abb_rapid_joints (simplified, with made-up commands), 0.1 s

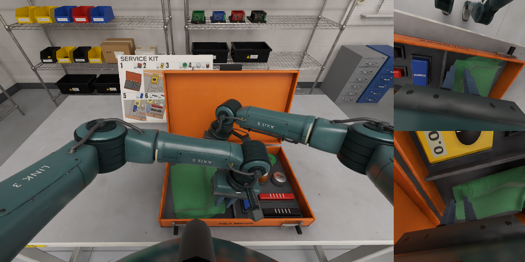R joints 72 21 -89 75 -97 70 -38, 516 -45 50, 0 23 -97, -100 -1 0, 20. L joints 73 -6 -99 84 -106 94 -88, 349 -75 53, 0 22 -98, 0 98 22, 20. Torso joints 444. Base. Head 0 43. Camera 112 0 557, 73 0 -68, 0 -100 0
T_ROB_R: MoveAbsJ [71.9,21.2,-88.9,75.2,-97.0,70.0,-37.5], v10, fine, tool0;
T_ROB_R: g_MoveTo 20.2;
T_ROB_L: MoveAbsJ [73.0,-6.2,-98.9,83.7,-105.9,94.0,-87.8], v10, fine, tool0;
T_ROB_L: g_MoveTo 20.0;
Set_torso [443.5];
Set_base [0.0,0.0,0.0];
Set_head [-0.1,43.0];

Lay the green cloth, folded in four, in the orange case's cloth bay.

T_ROB_R: MoveAbsJ [75.4,21.0,-88.8,77.3,-96.5,74.3,-36.3], v200, fine, tool0;
T_ROB_R: g_MoveTo 33.2;
T_ROB_L: MoveAbsJ [75.4,-2.1,-96.3,90.1,-104.2,94.9,-86.5], v300, fine, tool0;
T_ROB_L: g_MoveTo 23.0;
Set_base [0.0,0.2,0.0];
